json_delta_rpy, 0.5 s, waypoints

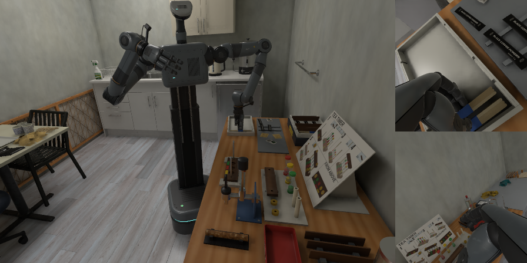R 513 -100 548, -6 83 -55, 100 6 -2, 96, tips 17 -13 122, 29 106 123, 6 107 125, -18 107 121. L 157 343 34, 52 -20 -83, 78 -30 55, 22, tips 17 -27 124, 25 -66 125, 6 -66 125, -13 -40 67. Base. Camera 1488 -211 662, -90 17 -41, 21 98 -6

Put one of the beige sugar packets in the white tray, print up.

{"right": {"position": {"x": 0.1, "y": -0.2, "z": -0.1}, "thumb": {"thumb_x": 0.0, "thumb_y": 0.1, "thumb_z": 0.0}}, "left": {"position": {"x": -6.3, "y": 3.3, "z": 40.4}, "rotation": {"roll": 3.0, "pitch": 6.4, "yaw": 0.2}, "thumb": {"thumb_x": 0.1, "thumb_y": 0.6, "thumb_z": 0.0}, "index": {"index_x": -0.2, "index_y": -0.2, "index_z": 0.0}, "ring": {"ring_x": 0.0, "ring_y": 0.0, "ring_z": 0.1}}}
